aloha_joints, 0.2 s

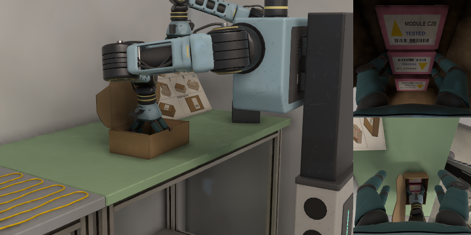R joints 104 46 -82 92 100 -108 -132, 490 -222 270, 0 -1 -100, -100 0 0, 102, tips 19 -59 131, 19 59 131, -19 59 131, -19 -59 132. L joints 83 16 -100 85 86 -72 -109, 468 -12 20, 1 -11 -99, 100 1 1, 83, tips 18 49 131, 19 -51 132, -19 -50 132, -19 49 132. Torso joints 734. Base. Camera -431 1225 417, 53 -82 -20, -84 -54 0
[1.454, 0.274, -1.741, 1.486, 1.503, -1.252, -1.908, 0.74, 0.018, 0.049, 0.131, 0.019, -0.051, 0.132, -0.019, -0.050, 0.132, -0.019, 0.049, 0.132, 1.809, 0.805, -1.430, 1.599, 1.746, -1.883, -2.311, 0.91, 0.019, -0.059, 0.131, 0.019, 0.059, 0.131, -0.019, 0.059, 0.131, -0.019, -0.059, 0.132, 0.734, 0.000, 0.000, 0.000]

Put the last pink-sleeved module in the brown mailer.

[1.454, 0.275, -1.740, 1.486, 1.504, -1.254, -1.909, 0.61, 0.018, 0.021, 0.129, 0.019, -0.007, 0.127, -0.019, -0.007, 0.127, -0.019, 0.007, 0.127, 1.810, 0.805, -1.430, 1.600, 1.747, -1.884, -2.311, 0.91, 0.019, -0.059, 0.131, 0.019, 0.059, 0.131, -0.019, 0.059, 0.131, -0.019, -0.059, 0.132, 0.734, 0.000, 0.000, 0.000]
